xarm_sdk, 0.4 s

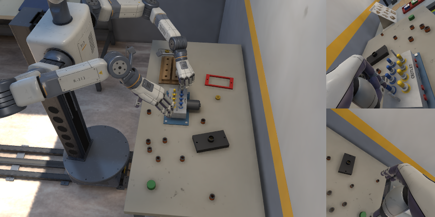R 489 -320 371, 0 0 -100, 100 0 0, 96, tips 15 -12 123, 21 106 124, 4 106 125, -13 107 122, -28 104 102. L 559 43 99, 11 -23 -97, -41 88 -26, 0, tips 21 -44 80, 18 -46 124, 6 -44 74, -10 -40 66, -22 -39 59. Base. Camera 627 -946 1144, -11 63 -77, 99 17 0
right.set_servo_cartesian([488.6, -319.7, 370.8, -179.9, 0.0, 90.0])
right.set_gripper_position(850)
right.move_thumb(14.9, -12.0, 123.1)
right.move_index(21.1, 105.6, 124.2)
right.move_middle(3.9, 106.3, 125.3)
right.move_ring(-12.6, 106.7, 121.6)
right.move_little(-28.1, 104.4, 102.2)
left.set_servo_cartesian([559.2, 42.9, 98.5, -165.0, -0.1, -155.0])
left.set_gripper_position(0)
left.move_thumb(21.1, -43.9, 80.4)
left.move_index(17.5, -45.7, 123.8)
left.move_middle(6.1, -43.7, 74.3)
left.move_ring(-9.9, -40.3, 66.2)
left.move_little(-22.2, -39.0, 59.5)
base.move(0.0, 0.0, 0.0)

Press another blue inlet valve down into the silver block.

right.set_servo_cartesian([487.7, -319.8, 371.7, -180.0, 0.0, 90.0])
left.set_servo_cartesian([560.0, 16.5, 104.8, -165.0, 0.0, -155.0])
left.move_index(17.6, -47.6, 124.8)
left.move_middle(5.9, -43.5, 75.0)
left.move_ring(-9.7, -39.7, 66.9)
left.move_little(-22.2, -39.0, 59.4)
base.move(0.1, 0.0, 0.0)
